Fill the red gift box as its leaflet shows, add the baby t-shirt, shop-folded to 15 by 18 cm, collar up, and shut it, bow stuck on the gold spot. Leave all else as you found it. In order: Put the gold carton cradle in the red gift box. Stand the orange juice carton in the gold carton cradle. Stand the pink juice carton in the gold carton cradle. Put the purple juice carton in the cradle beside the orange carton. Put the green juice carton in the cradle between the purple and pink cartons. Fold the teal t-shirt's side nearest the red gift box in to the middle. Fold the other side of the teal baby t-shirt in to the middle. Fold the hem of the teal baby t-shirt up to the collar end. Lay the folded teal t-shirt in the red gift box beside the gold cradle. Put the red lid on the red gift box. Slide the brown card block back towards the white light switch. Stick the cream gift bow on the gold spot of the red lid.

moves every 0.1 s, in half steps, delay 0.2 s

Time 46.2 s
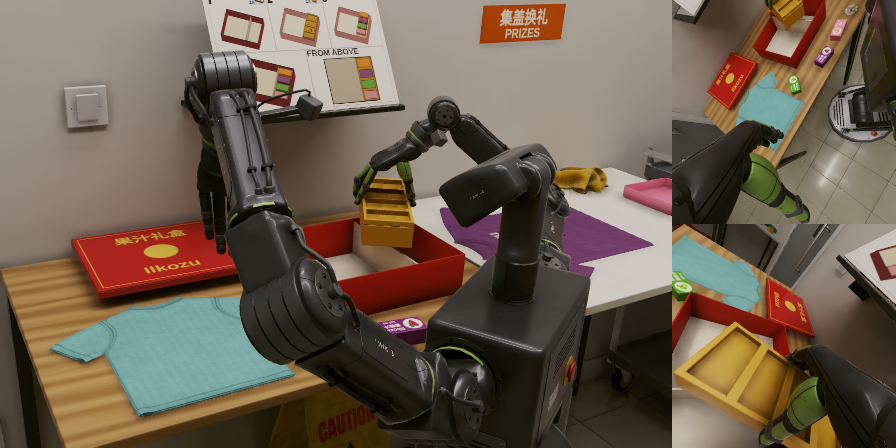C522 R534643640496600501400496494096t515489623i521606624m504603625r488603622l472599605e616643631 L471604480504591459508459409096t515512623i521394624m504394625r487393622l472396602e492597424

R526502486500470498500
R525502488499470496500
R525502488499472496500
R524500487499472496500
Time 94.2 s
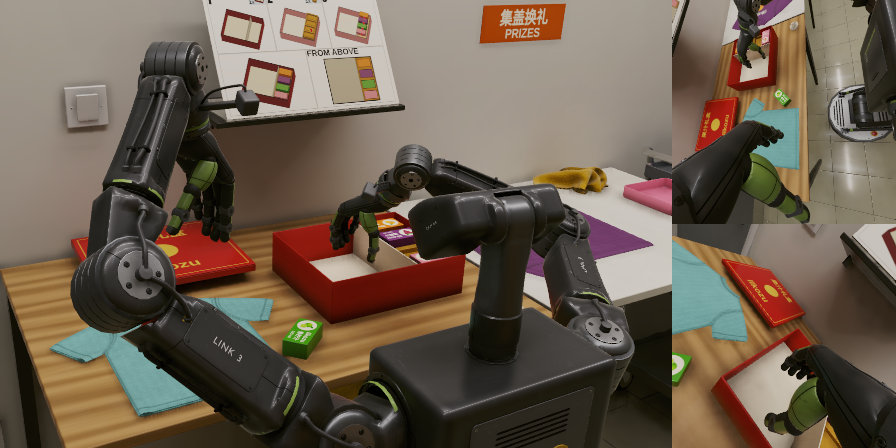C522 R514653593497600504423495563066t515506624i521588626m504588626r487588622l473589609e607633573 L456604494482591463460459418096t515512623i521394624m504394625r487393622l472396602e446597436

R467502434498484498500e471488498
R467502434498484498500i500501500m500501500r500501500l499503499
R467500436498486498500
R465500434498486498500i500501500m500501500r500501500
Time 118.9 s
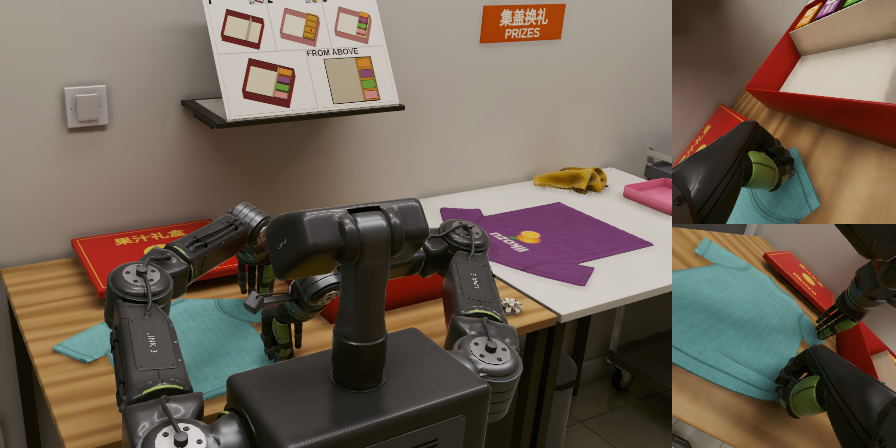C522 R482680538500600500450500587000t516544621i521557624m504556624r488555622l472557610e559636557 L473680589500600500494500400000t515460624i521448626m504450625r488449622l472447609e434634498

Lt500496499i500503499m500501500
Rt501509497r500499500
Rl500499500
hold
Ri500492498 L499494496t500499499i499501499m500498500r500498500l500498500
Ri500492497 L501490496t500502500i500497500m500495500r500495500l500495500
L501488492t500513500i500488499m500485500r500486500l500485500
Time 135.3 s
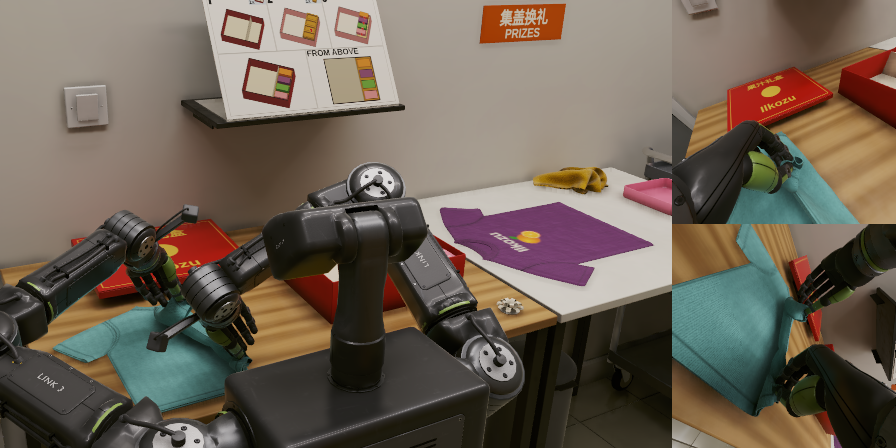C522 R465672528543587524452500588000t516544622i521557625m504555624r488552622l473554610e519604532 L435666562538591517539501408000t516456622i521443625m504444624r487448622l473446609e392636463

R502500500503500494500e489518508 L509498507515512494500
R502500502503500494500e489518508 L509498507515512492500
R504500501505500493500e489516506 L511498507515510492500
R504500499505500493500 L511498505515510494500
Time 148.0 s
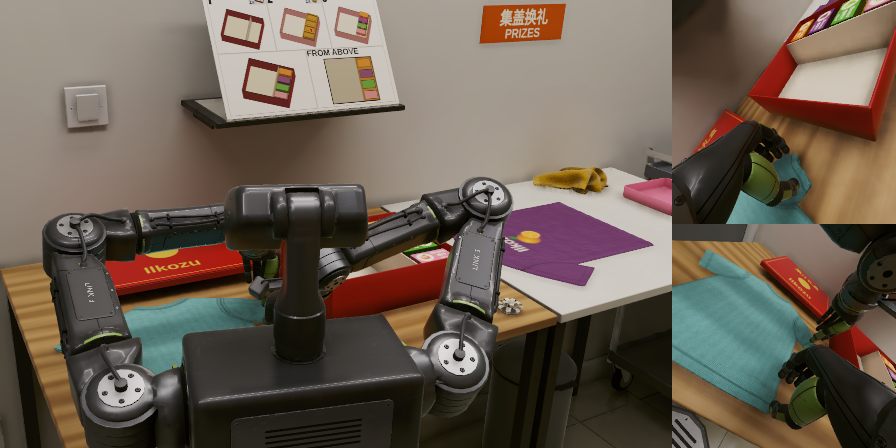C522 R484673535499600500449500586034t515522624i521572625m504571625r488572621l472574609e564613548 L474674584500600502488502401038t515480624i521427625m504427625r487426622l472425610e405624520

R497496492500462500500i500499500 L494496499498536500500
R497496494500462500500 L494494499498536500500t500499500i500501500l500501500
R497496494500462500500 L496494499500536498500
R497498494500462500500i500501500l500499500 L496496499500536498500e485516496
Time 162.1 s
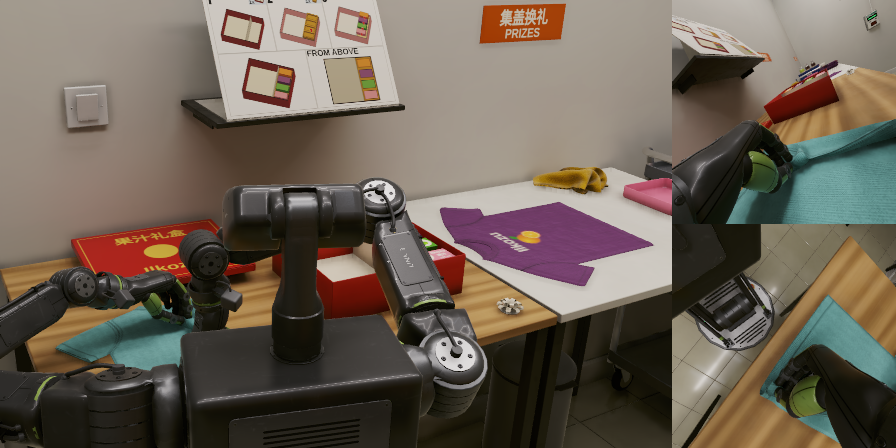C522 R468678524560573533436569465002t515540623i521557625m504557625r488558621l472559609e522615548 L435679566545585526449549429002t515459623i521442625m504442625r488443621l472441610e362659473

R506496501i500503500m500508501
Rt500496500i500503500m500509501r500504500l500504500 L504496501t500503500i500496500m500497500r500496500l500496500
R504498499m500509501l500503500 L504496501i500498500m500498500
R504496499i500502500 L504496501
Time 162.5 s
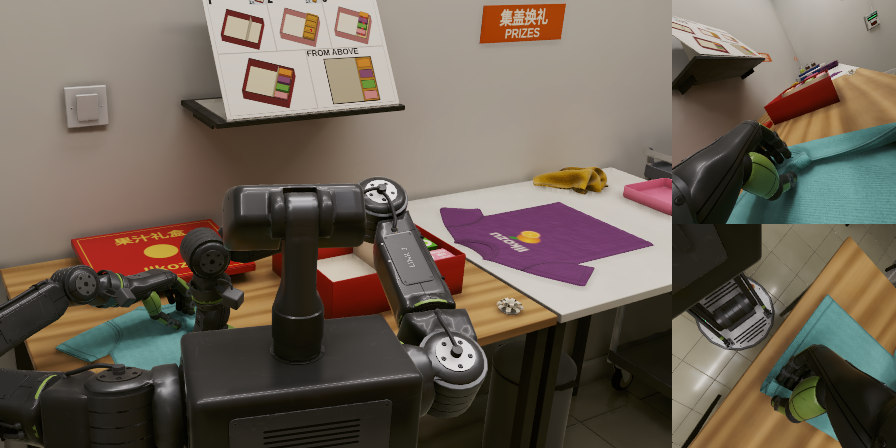C522 R469677525560573533436569465019t515529625i521564626m504563625r488564621l473566609e522615548 L436679566545585526449549429021t515471624i521436625m504435625r488435621l473433610e362659474

R504498499m500508501
hold
hold
Rm500505502
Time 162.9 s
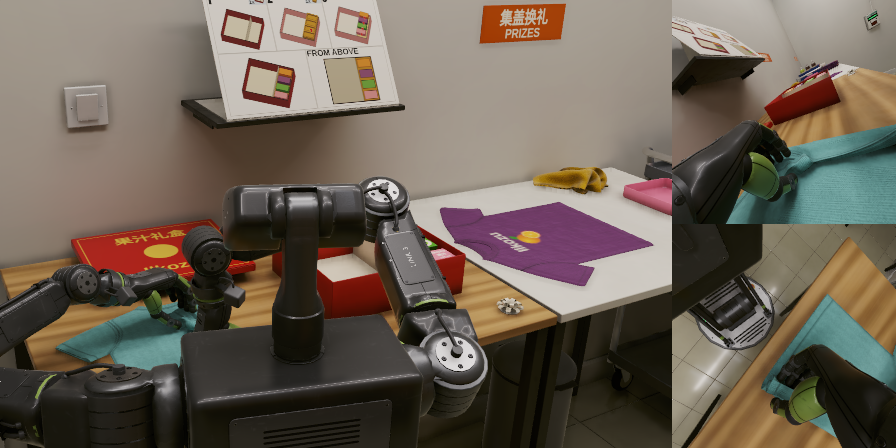C522 R469677525560573533436568465026t514527625i521567626m504568625r488567621l473569609e523615548 L436678567545585526449549429025t515473625i521434625m504433625r488433621l472431610e363659475

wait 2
R497494496498500502500 L497488496498500502500t500501500l500499500
R491486493497500505500r500501500 L493476493495500507500i500499500m500499500r500499500
R482478488495500511500 L484468488493500511500
R478476485492500515500m500499500 L477466483492500513500
R475478483489502520500m500496499 L473470478490498516500
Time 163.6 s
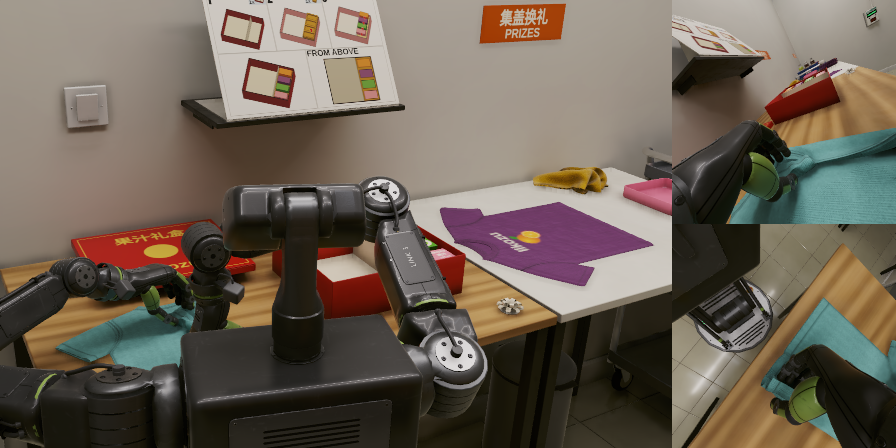C522 R467675524558575532434566464028t514527625i521567626m504572626r488568621l473569609e523615548 L435676566543587524447545428026t515473624i521433625m504433625r487432621l472431610e362657475

R473482482489500522500 L470478476490498518500t500501500l500499500
R471484482489500522500m500497499 L468484476490498516500
R471486482487500522500 L464486477490498516500i500499500m500499500
R471488484487500524500 L464486477490498516500
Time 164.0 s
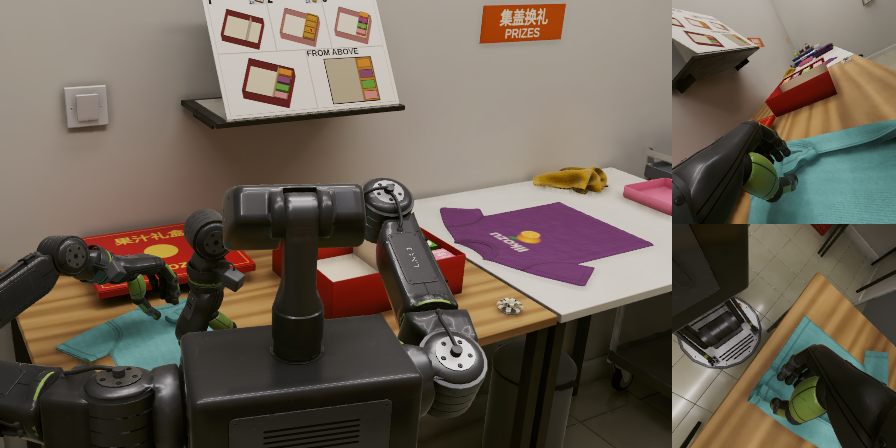C522 R461671520546585526426553459026t514527625i521567626m504569625r488568621l473569609e524616549 L428671562532593518443534425027t515474624i521433625m504432625r487432621l472430610e362652473

R473488484487500524500 L466486476490500516500
R473490482487500524500e509512507 L464488475492500515500
R471492480487500524500 L464490475492498515500
R469498480489500522500 L462498475492498513500
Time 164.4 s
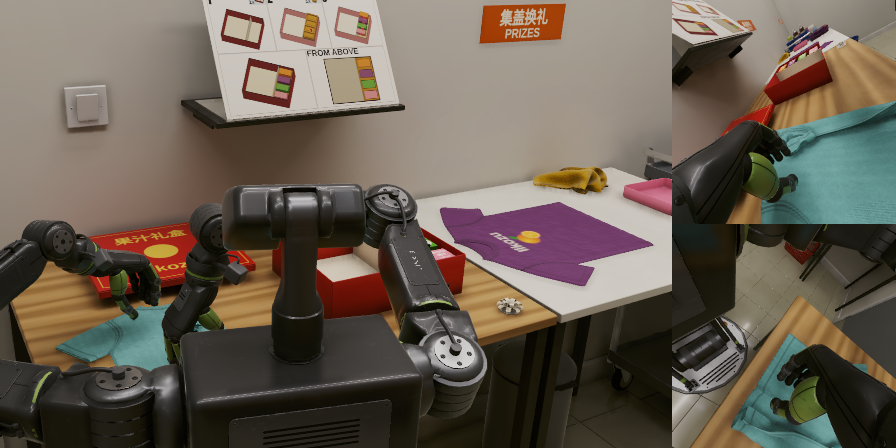C522 R454669517531594517418535455026t514527625i521567626m504568625r488568621l473569609e526619551 L419668556521597511441522422028t515474624i521432625m504432625r487432621l472430610e361649470

R467504480489500520500 L462504475494498513500e497488476
R467508478489500520500 L460510475496498513500
R467510478489500522500 L460512473495500511500
R464510477489500522500 L460516473493500511500
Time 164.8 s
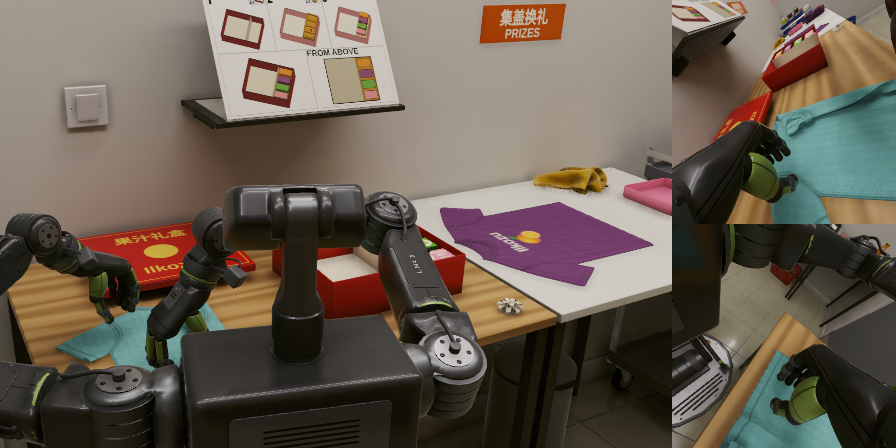C522 R446670512516598509414518453026t514527625i521567626m504568625r488568621l473569609e526623553 L410669551511599507441512420028t515474624i521432625m504432625r487432621l472430610e360647465

R467510478491500519500 L460514475495498511500
R473508482492500515500 L469510480497498508500
R482506486493500511500 L478506485497500506500
R491502493 L491502491
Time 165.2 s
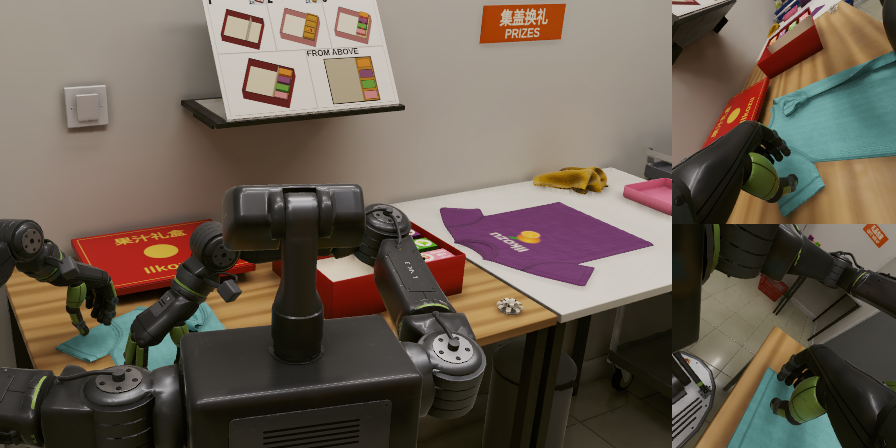C522 R438672508502600501412502452026t514527625i521567626m504568625r488568621l473569609e525629554 L400672546504600504441505419028t515474624i521432625m504432625r487432621l472430610e359648459

hold
hold
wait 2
R502502498 L500500500500498500500
R502504498 L500504500
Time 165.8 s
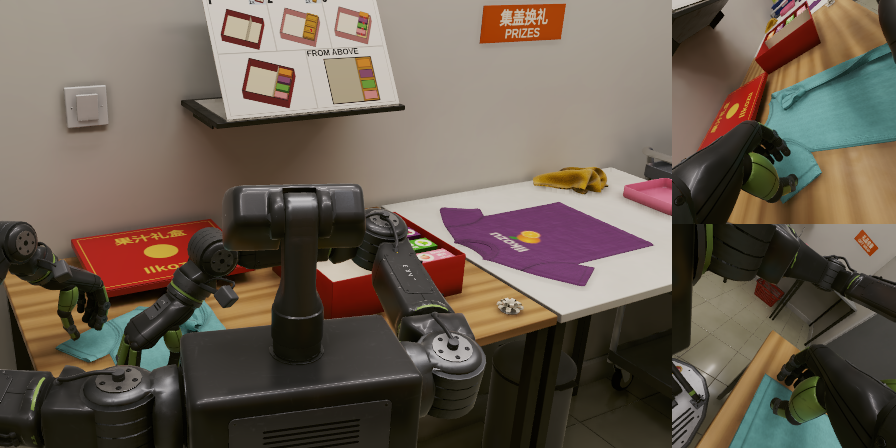C522 R435673506498600499412498452026t514527625i521567626m504568625r488568621l473569609e524631554 L398673544502600502441503420028t515474624i521432625m504432625r487432621l472430610e359648457

R501508496 L498510502500496500500
R501510496 L496512503
R501512496 L496514503500496500500
R502510498 L496514503500496500500
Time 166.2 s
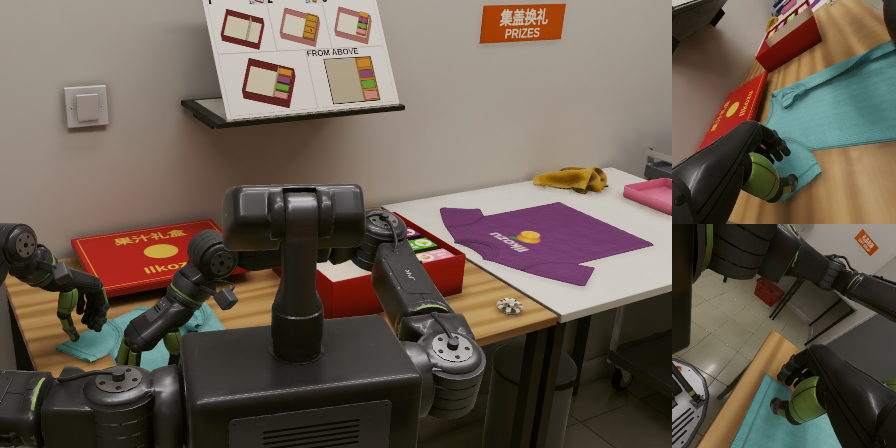C522 R435674506498600499412498452026t514527625i521567626m504568625r488568621l473569609e523632554 L398675545502600502442503419028t515474624i521432625m504432625r487432621l472430610e359648457

R502510498e498498498 L498514502500496502500
R502512498 L498514502500496502500
R502512498 L500514502
R502514498 L502514500
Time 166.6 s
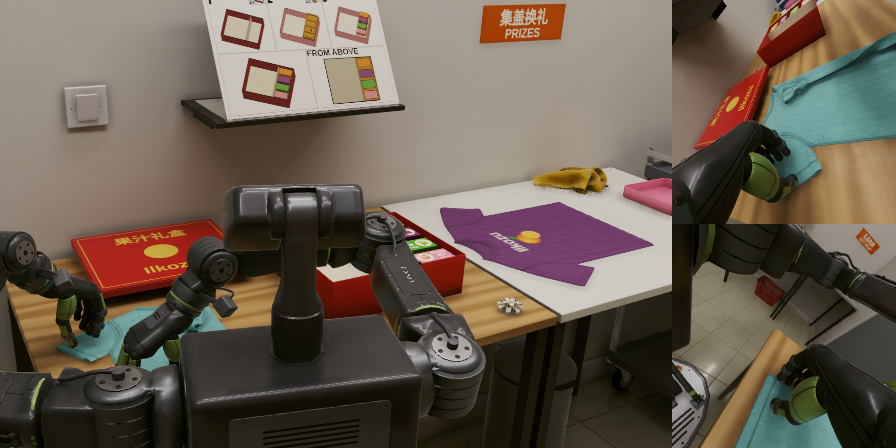C522 R435677506499600499412498452026t514527625i521567626m504568625r488568621l473569609e523633555 L396678545502600502444503417028t515474624i521432625m504432625r487432621l472430610e359649456

R502512498 L502512500
R502508498500500502500 L502506500
Rt501500499 L502502498
R502504500
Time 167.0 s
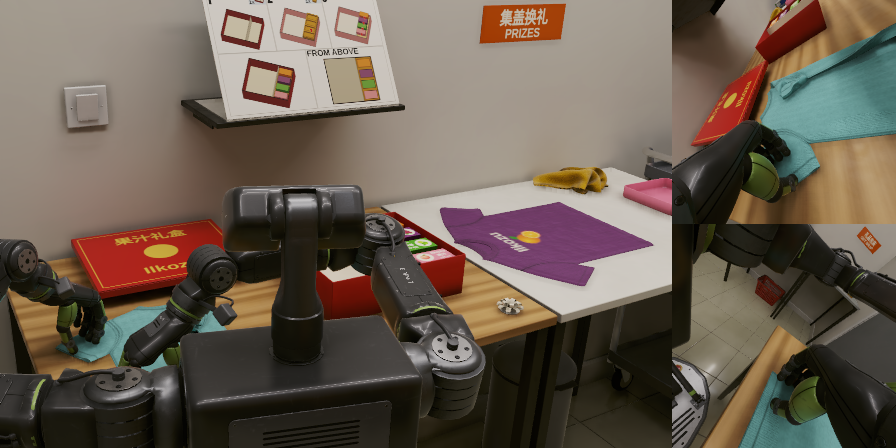C522 R435680505498600499412498452026t514526625i521567626m504568625r488568621l473569609e523634555 L396682546501600502445503417028t515474624i521432625m504432625r487432621l472430610e359650456

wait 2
L502502500
Rt501500500i500499499r500497500l500498500 L502504500t500499500r500503500l500504500
R504504499t501506499i500495499m500499500r500493500l500494500 L502504502t501493498i500503499m500502499r500505500l500505500
Rt501512497i500492498m500497499 Lt501486497i500506499m500504499
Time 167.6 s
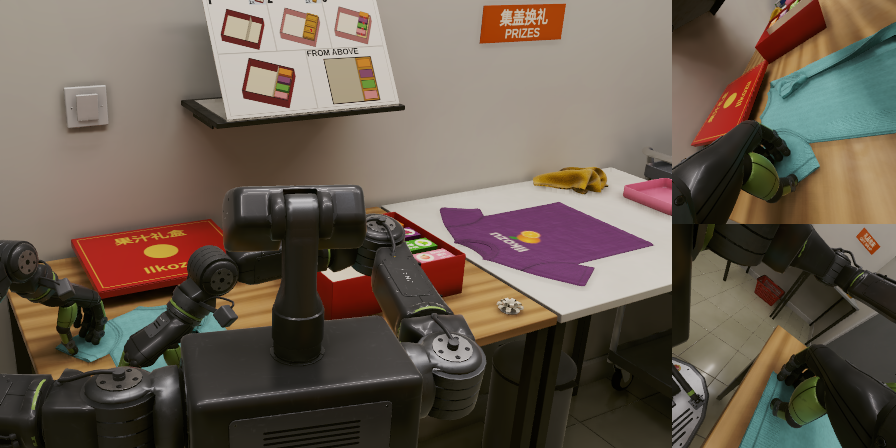C522 R435680505498600499412498452027t515526624i521567626m504568625r488568621l473569609e523634555 L396682546501600502445503417028t515474624i521432625m504432625r487432621l472430610e359650456

R504502501t502516496i500491498m500496499 L505504503t502483495i500508498
R506502501t502513497m500496499 Lm500503500
R506500501t501508498i499496499r500498500l500498500 L504500501t501493498i500505499m500503499r500502500l500502500
R506500501t500505499i499496499m500497500r500498500l500498500 L504498501
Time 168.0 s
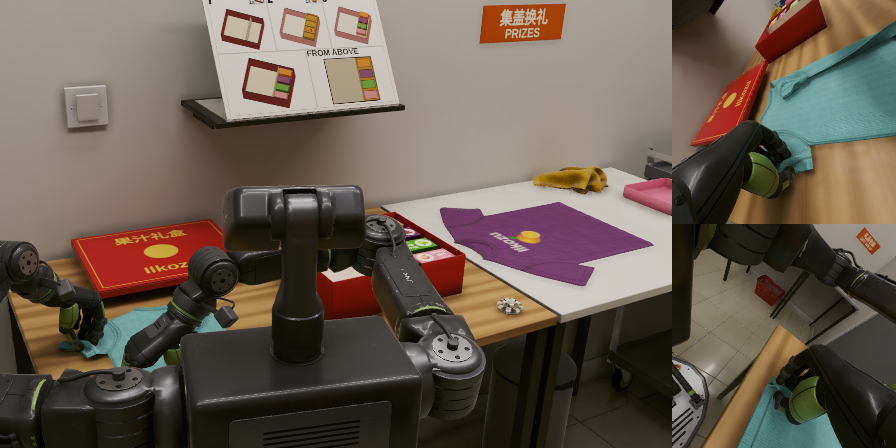C522 R435681506498600499412498452009t516538621i521558624m504564624r488561621l473563609e523634555 L396682546501600502445503417009t516460621i521438624m504435624r487437621l472434610e359650456

Rt500504499m500497500r500497500l500497500 L504498501t500498500i500503500m500502500r500502500l500503500
R504500501i500496499 L504498501t500497500m500502501r500502500
R506500501t500505499i500495499m500498500r500497500l500498500 L504498501i500503499m500502500r500502500l500502500
Rm500498500l500498500 L504498501t500496499i500504499m500503500r500503500l500502500
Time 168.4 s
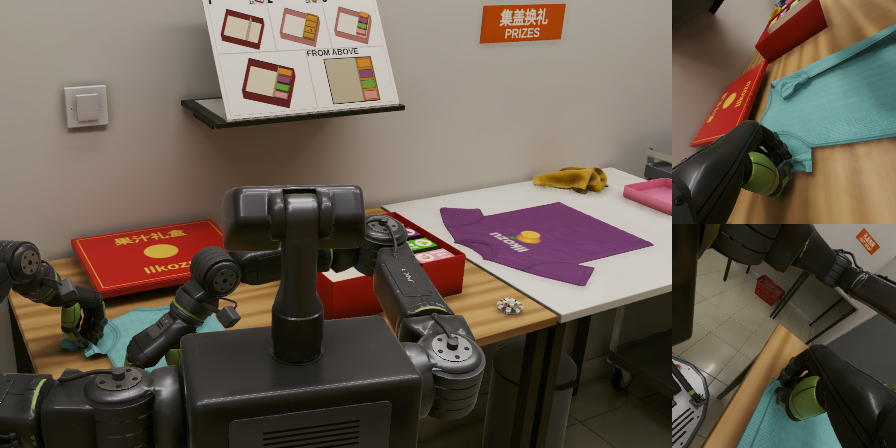C522 R436681506498600499412497452002t516542621i520557623m504561624r488559621l473561609e524634555 L397682547501600502445503417002t517457620i521441624m504438624r488439621l472437610e359650457

R506500501i500494499m500498500 L505500503t500495499l500503500
Rt500506498m500497500r500498500l500498500 Lm500502500r500502500
R506500501i500493498r500498500l500498500 L504498501i499505499m500502500r500502500
Rt500507498i500493498m500497500r500498500l500498500 L504498501t500494498i499506499l500501500
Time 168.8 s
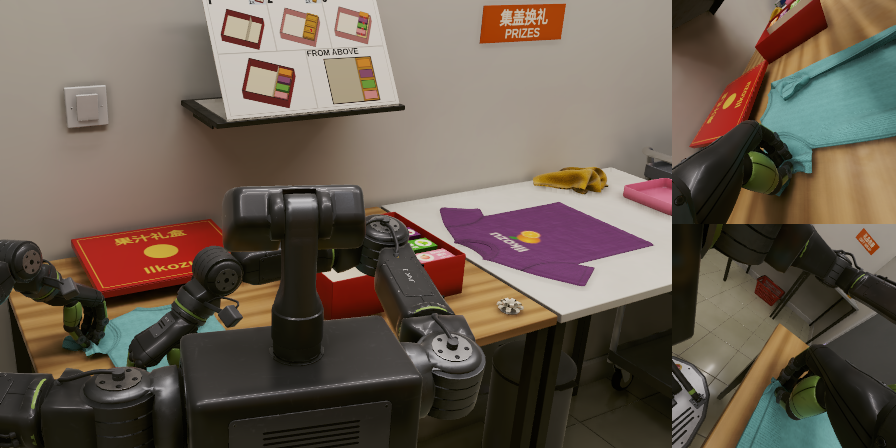C522 R436681506497600499412497452001t516542621i521557624m504559624r488557621l472559609e525634555 L397682547501600502445503417000t517456621i521441624m504441624r488442621l472440610e359650458

R506500501r500498500l500498500 L505500503m500502500r500502500l500501500
Rt500508497 Li500507498m500502499l500502500
Ri499492497m500497499r500498500l500498500 L502500502t500492497m500503499r500502500
Rt500509497
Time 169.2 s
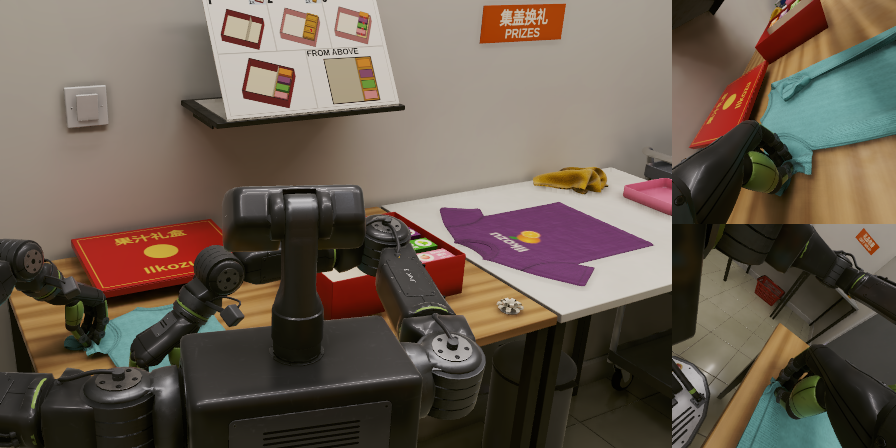C522 R437680507498600499412497452000t516542622i521556625m504557624r488554621l472556609e526634556 L398682548501600502445503417000t516456621i521442624m504442624r488444621l472441610e359650458

hold
Ri500491497 Ll501501500
Rt501509497r500499500
hold
Rm500497499l500499500
hold
L504498499
R504500499 L504490499
R504498499 L506480501498502502500
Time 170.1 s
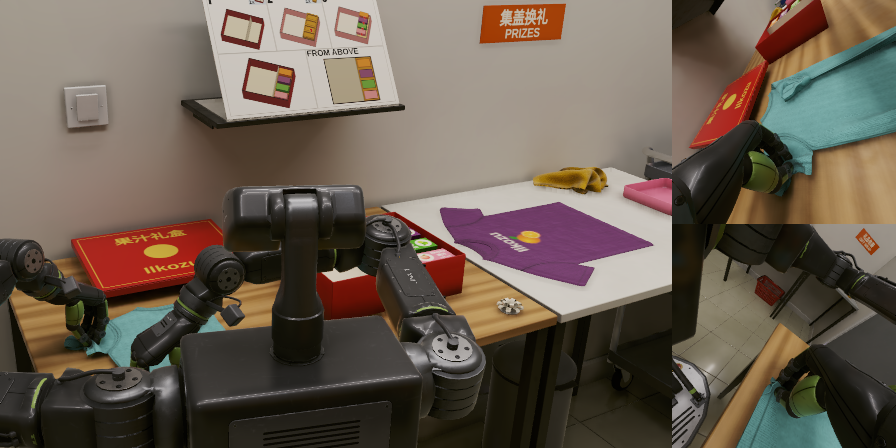C522 R437680507498600499412497452000t516542622i521556625m504557624r488552622l472554609e526635556 L398682548501600502445503417000t517456621i521442625m504443624r488445621l473444610e359650459

R504496499498500502500i499490497 L508474503499504504500
R506494501 L511472505497506506500
R508492501497500505500t500510496m500497499r500499500 L513474506495508507500
R508492501497500506500l500499500 L517474506495510509500e507484533
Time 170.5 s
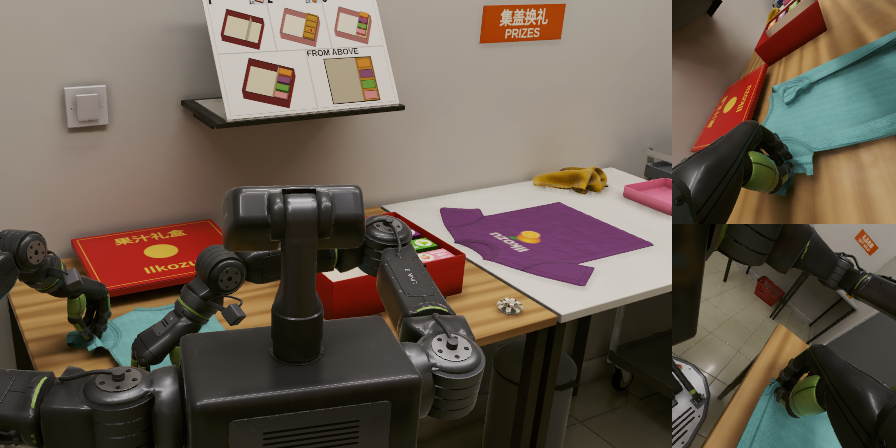C522 R437680507497600498412496452000t516542622i521556625m504556624r488552622l472554609e526635556 L399679549499600501443501418000t517456621i521442625m504443624r488445621l473444610e359649461

R508492501497500506500t501511496m500497499 L521476507493512511500e507480535
R508492503497500506500r500499500 L523476509493514511500i500507498
R508492503497500508500 L524476511491518511500
R510496503495500509500i500490497 L526478513491518511500
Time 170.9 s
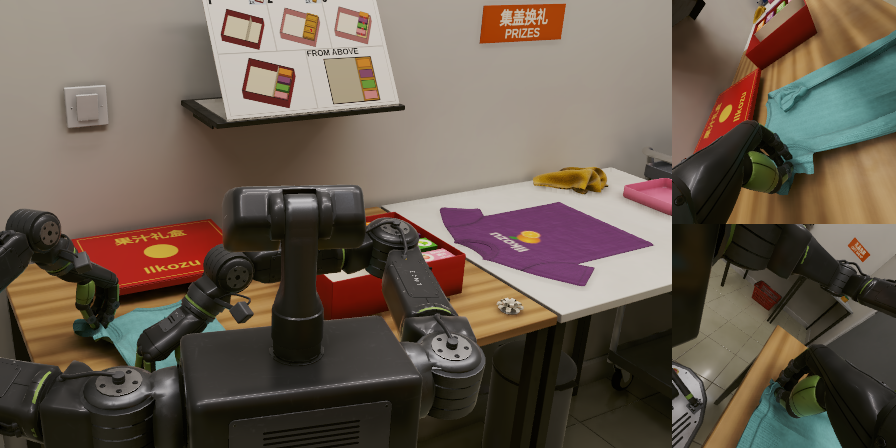C522 R439678508492600496413491452000t516542623i520556625m504555624r488551622l472553609e530636557 L402673551492600496436492423000t517456621i521442625m504444624r488445621l473444610e361645470

R513494504495500509500 L530480512489518512500t500492497i499508498r500501500
R513494504495500509500t501512496m501497499 L530482514489520512500
R511494505495500509500i499490496r500499500l500499500 L530482514489522512500m500502500l500501500
R511494505495500509500m501497499 L532486514488522512500t500491497
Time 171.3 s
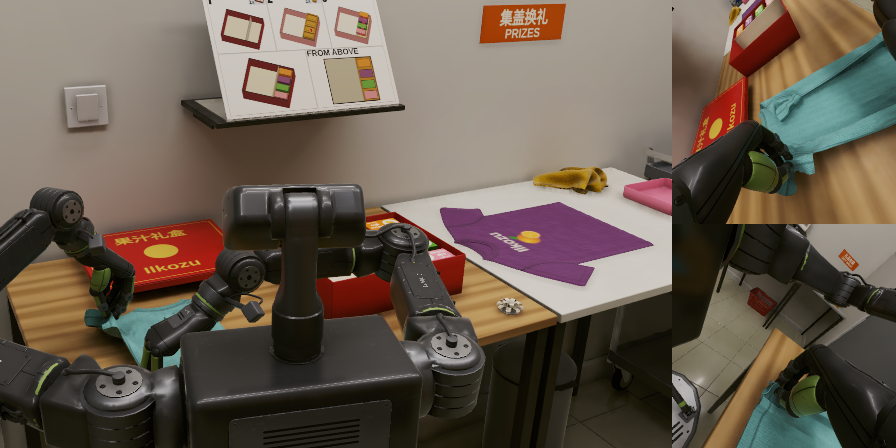C522 R440678509487599493413485452000t516542623i521555626m504555624r488550622l472553609e534639558 L407670553484598491428482433000t517456622i521442625m504444623r488446621l473444610e364643479

R512494502495500509500i499489496m500496499 L534488515487522510500i500508497r500501500
R515496504495500509500t501512495 L534490515487522510500t500490496m500502500l500501500
R513496504495500509500 L532492516487522508500t500490496i500509497r500501500
R513496504495500509500t501513495r500499500l501499500 L532494516489522506500i499509497l500501500
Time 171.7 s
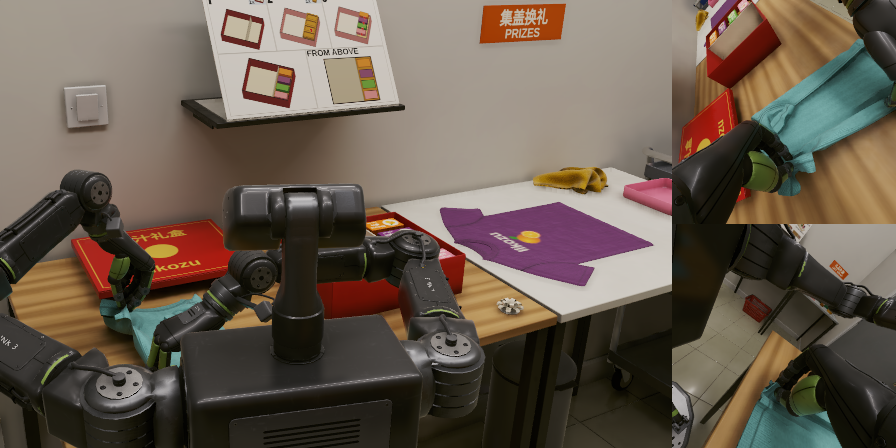C522 R443677510480597489415477453000t516542623i520555626m504555625r488550622l472552609e541643559 L414667557473595485419469449000t517456622i521442625m504445624r488447621l473445610e371639494

R513498504495500509500i500488496m500496498 L532496516489520506500r500501500
R513498504497500508500 L532498514488520504500t500489496m501502499
R512498502497500506500 L532500514490520501500l500501500
R510498503497500506500 L530502514492518499500
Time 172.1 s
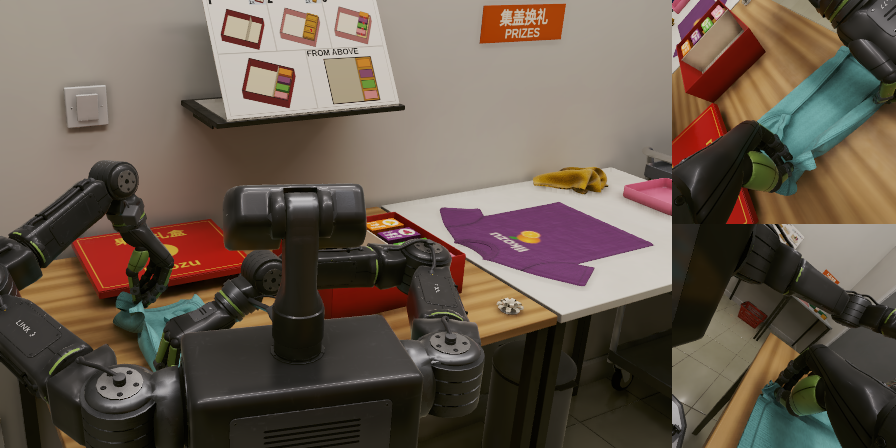C522 R444677511474595486416470454000t516542623i521555626m504554625r488549622l473551609e545647559 L419666560467593482415463463000t517456622i521442625m504446624r488448621l473446610e377637501

R510498503497500506500 L526504513494518499500i500510497
R510498503497500505500 L526508511494516497500
R508500503496500503500 L523510509494514497500
R508500501498500502500 L521510509495514497500i499510496m500502499r500501500e521500519
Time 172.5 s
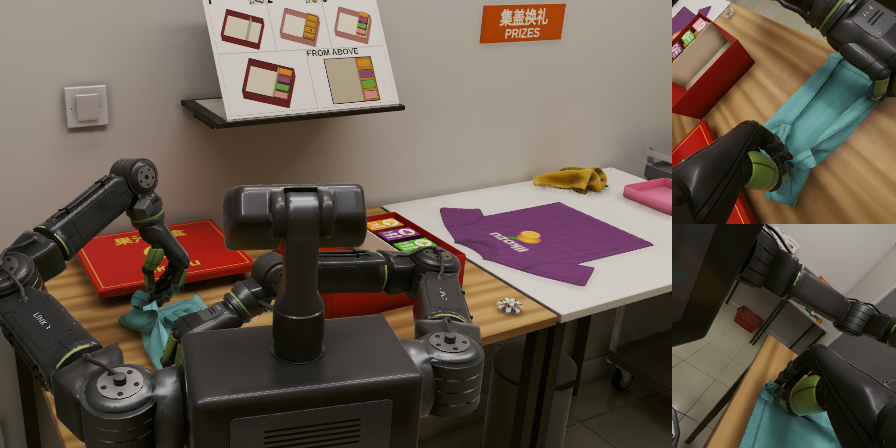C522 R446676512470594484418465455000t516542623i522554626m504554624r488549622l473551609e549650559 L425668563465592481410461478000t517456622i521442626m505446624r488448621l473446610e384637508

R508500501 L518512510495512497500
R506502501 L515514508496510499500
R504502501 L513518504496508499500
R504502499 L510518503498508498500
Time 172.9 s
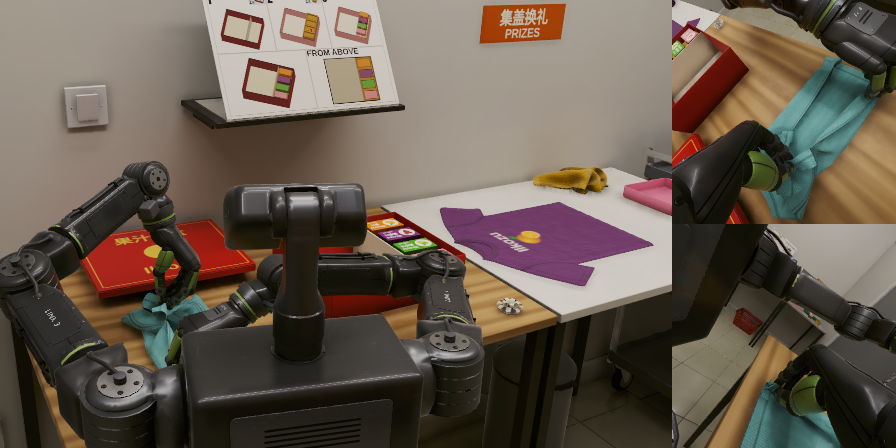C522 R448677512468593483418464455000t516542623i522554626m504554624r488549622l473551609e551652559 L429670565466592480408463488000t517456622i521442626m505446624r488449621l473446610e388637513

R504502499 L508518501
L506518501500502500500
R502500498 L502510500
hold
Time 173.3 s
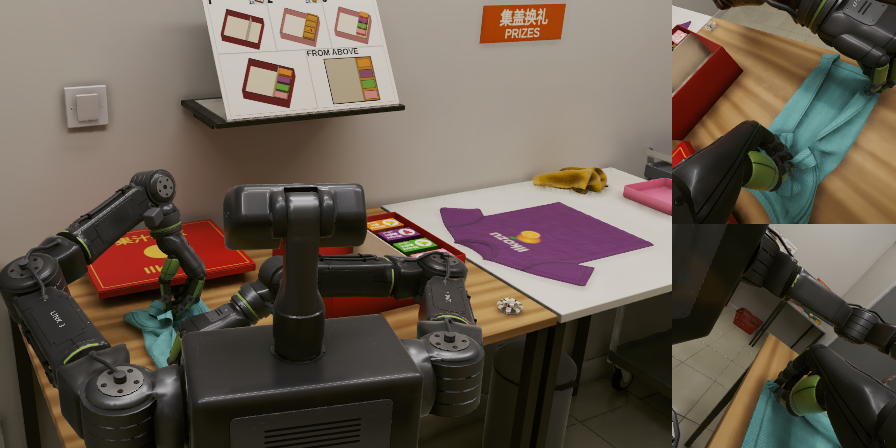C522 R448678513468593483418464455000t516542623i522554626m504554624r488549622l473551609e552652559 L431675566465592480407463493000t517456622i521442626m505446624r488449621l473446610e390640515

hold
L502498498
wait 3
L502498498500504498500
L502498500499506496500
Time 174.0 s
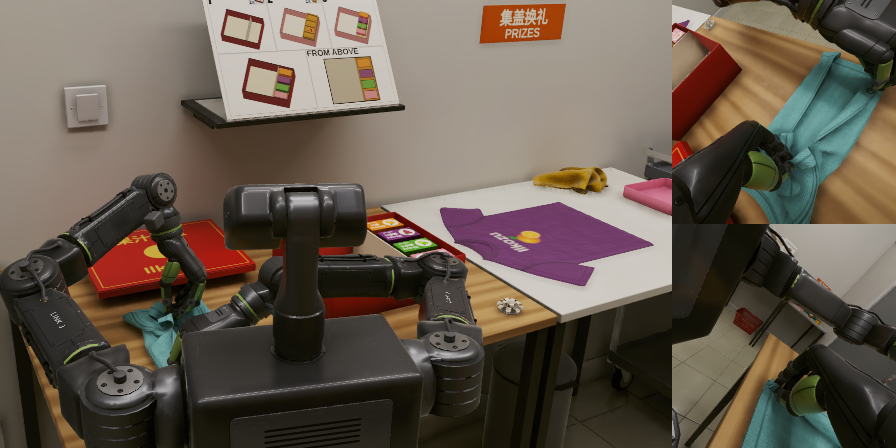C522 R448678513468593482418464455000t516542623i522554626m504554624r488549622l473551609e552652559 L431676566465592480407463493000t517456622i521442626m505446624r488449621l473446610e390641515

R502500500 L502498502499508494500
L502500502499510494500
L502500500499512492500
L502500500499512492500
